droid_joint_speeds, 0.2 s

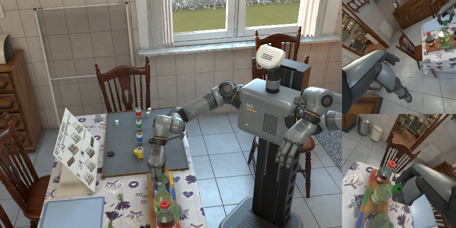R joints 54 43 -28 95 55 -85 20, 676 -158 251, -1 0 -100, 92 40 -1, 27, tips 16 23 124, 25 66 125, 6 66 125, -14 43 56. L joints 57 114 -16 123 114 -78 32, 461 299 458, 1 -1 -100, -99 17 -1, 96, tips 17 13 122, 29 -106 123, 6 -107 125, -18 -107 121. Torso joints 588. Base. Camera 1533 725 1321, -62 -58 -53, -66 75 -4

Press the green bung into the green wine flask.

[0.07, -0.14, -0.13, -0.14, -0.12, 0.08, 0.05, 0.88, 0.000, -0.008, 0.003, 0.000, 0.000, 0.000, 0.000, 0.007, 0.000, 0.000, 0.000, 0.000, 0.00, 0.00, 0.00, 0.00, 0.00, 0.00, 0.00, 0.00, 0.000, 0.000, 0.000, 0.000, 0.000, 0.000, 0.000, 0.000, 0.000, 0.000, 0.000, 0.000, 0.000, 0.000, 0.000, 0.00]
